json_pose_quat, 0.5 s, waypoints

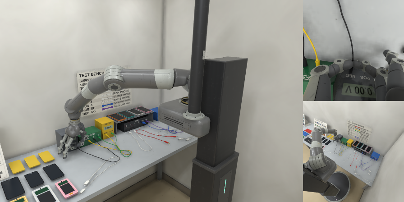R 644 393 37, 8 1 -100, -13 99 0, 0, tips 0 -13 159, 30 95 176, 0 6 161, -30 95 176. Base. Camera -559 854 721, 71 -64 -30, -67 -74 1
{"arm": {"position": [0.644, 0.393, 0.037], "rotation": [0.040, -0.065, 0.997, 0.001], "gripper": 0.000, "thumb": [0.000, -0.013, 0.159], "index": [0.030, 0.095, 0.176], "middle": [0.000, 0.006, 0.161], "ring": [-0.030, 0.095, 0.176]}, "base": [0.000, 0.000, 0.000]}

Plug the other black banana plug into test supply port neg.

{"arm": {"position": [0.659, 0.394, 0.039], "rotation": [0.060, -0.084, 0.995, 0.003], "thumb": [0.000, -0.003, 0.153], "index": [0.030, 0.094, 0.176], "middle": [0.000, -0.009, 0.151], "ring": [-0.030, 0.094, 0.177]}, "base": [0.000, 0.000, 0.001]}
